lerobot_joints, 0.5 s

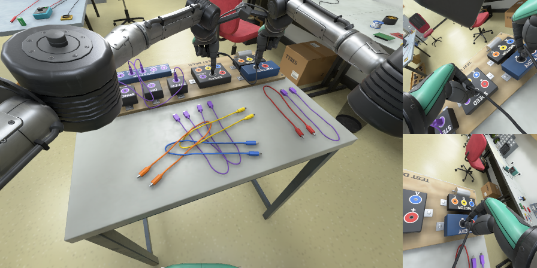R joints 96 14 -75 32 57 -61 31, 775 -203 82, 0 -1 -100, 98 -18 0, 0, tips 15 41 124, 16 56 125, 6 44 63, -10 42 57, -22 41 51. L joints 102 -8 -102 25 83 -53 47, 742 -41 77, 2 -17 -99, -100 -8 0, 0, tips 14 -38 124, 17 -49 125, 7 -45 63, -10 -41 57, -22 -41 51. Torso joints 199. Base. Head 0 40. Camera 156 1 402, 64 0 -77, 0 -100 0
{"right_j1.pos": 96.0, "right_j2.pos": 14.3, "right_j3.pos": -74.7, "right_j4.pos": 32.0, "right_j5.pos": 57.3, "right_j6.pos": -61.5, "right_j7.pos": 31.0, "right_grip.pos": 0, "right_thumb_x.pos": 14.7, "right_thumb_y.pos": 41.0, "right_thumb_z.pos": 124.3, "right_index_x.pos": 16.0, "right_index_y.pos": 56.1, "right_index_z.pos": 125.3, "right_middle_x.pos": 6.3, "right_middle_y.pos": 44.3, "right_middle_z.pos": 63.2, "right_ring_x.pos": -10.1, "right_ring_y.pos": 41.6, "right_ring_z.pos": 56.6, "right_little_x.pos": -21.5, "right_little_y.pos": 41.0, "right_little_z.pos": 51.1, "left_j1.pos": 102.4, "left_j2.pos": -8.4, "left_j3.pos": -102.1, "left_j4.pos": 24.8, "left_j5.pos": 83.1, "left_j6.pos": -52.8, "left_j7.pos": 47.3, "left_grip.pos": 0, "left_thumb_x.pos": 13.9, "left_thumb_y.pos": -37.7, "left_thumb_z.pos": 123.7, "left_index_x.pos": 17.0, "left_index_y.pos": -49.0, "left_index_z.pos": 124.8, "left_middle_x.pos": 6.7, "left_middle_y.pos": -44.7, "left_middle_z.pos": 63.2, "left_ring_x.pos": -10.2, "left_ring_y.pos": -41.5, "left_ring_z.pos": 56.8, "left_little_x.pos": -21.7, "left_little_y.pos": -41.1, "left_little_z.pos": 51.4, "t1.pos": 198.9, "forward.pos": 0.0, "left.pos": 0.0, "turn_left.pos": 0.0, "pan.pos": 0.0, "tilt.pos": 39.9}

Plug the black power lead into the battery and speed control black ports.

{"right_j1.pos": 96.3, "right_j2.pos": 12.5, "right_j3.pos": -74.3, "right_j4.pos": 28.5, "right_j5.pos": 57.8, "right_j6.pos": -61.2, "right_j7.pos": 29.2, "right_grip.pos": 0, "right_thumb_x.pos": 17.8, "right_thumb_y.pos": 62.4, "right_thumb_z.pos": 115.5, "right_index_x.pos": 20.1, "right_index_y.pos": 35.8, "right_index_z.pos": 116.4, "right_middle_x.pos": 6.3, "right_middle_y.pos": 45.1, "right_middle_z.pos": 62.5, "right_ring_x.pos": -10.4, "right_ring_y.pos": 41.6, "right_ring_z.pos": 56.7, "right_little_x.pos": -21.4, "right_little_y.pos": 41.7, "right_little_z.pos": 50.3, "left_j1.pos": 101.1, "left_j2.pos": -11.4, "left_j3.pos": -100.9, "left_j4.pos": 18.8, "left_j5.pos": 84.0, "left_j6.pos": -53.4, "left_j7.pos": 43.4, "left_grip.pos": 0, "left_thumb_x.pos": 17.1, "left_thumb_y.pos": -56.9, "left_thumb_z.pos": 116.4, "left_index_x.pos": 20.7, "left_index_y.pos": -30.9, "left_index_z.pos": 116.7, "left_middle_x.pos": 6.7, "left_middle_y.pos": -44.6, "left_middle_z.pos": 63.4, "left_ring_x.pos": -10.5, "left_ring_y.pos": -41.5, "left_ring_z.pos": 56.9, "left_little_x.pos": -21.6, "left_little_y.pos": -41.8, "left_little_z.pos": 50.7, "t1.pos": 197.4, "forward.pos": 0.0, "left.pos": 0.1, "turn_left.pos": 0.0, "pan.pos": 0.2, "tilt.pos": 39.8}
